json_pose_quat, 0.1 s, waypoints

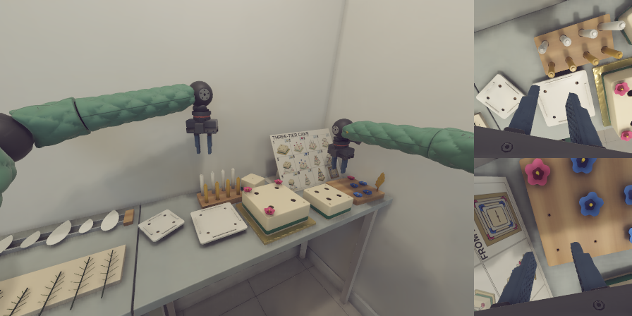R 1007 -443 105, 5 -12 -99, -92 -40 0, 44. L 804 186 252, 0 0 -100, -1 -100 0, 34. Base. Head 4 20. Camera 157 6 467, 93 7 -35, 8 -100 0
{"right": {"position": [1.007, -0.443, 0.105], "rotation": [0.037, 0.835, -0.546, 0.053], "gripper": 0.044}, "left": {"position": [0.804, 0.186, 0.252], "rotation": [0.001, -1.000, 0.005, -0.002], "gripper": 0.034}, "base": [0.000, 0.000, 0.000], "head": [0.076, 0.346]}

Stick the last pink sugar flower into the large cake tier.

{"right": {"position": [1.021, -0.470, 0.098], "rotation": [0.041, 0.827, -0.558, 0.063]}, "left": {"position": [0.804, 0.187, 0.253], "rotation": [0.001, -1.000, 0.000, 0.001]}, "head": [0.069, 0.350]}
